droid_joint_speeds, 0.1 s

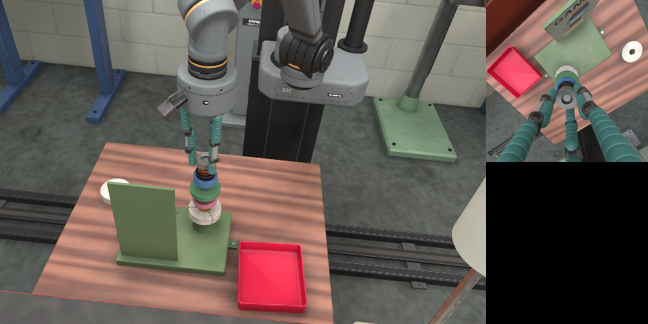R joints 0 32 21 89 -24 83 119, 527 -194 944, -1 0 -100, 9 -100 0, 36. Torso joints 655. Base. Camera 1136 -118 1499, -74 0 -67, -7 99 8

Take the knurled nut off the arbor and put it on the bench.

[0.26, -0.37, -0.08, 0.12, 0.01, -0.07, -1.97, 0.80, 0.000, 0.000, 0.000, 0.00]
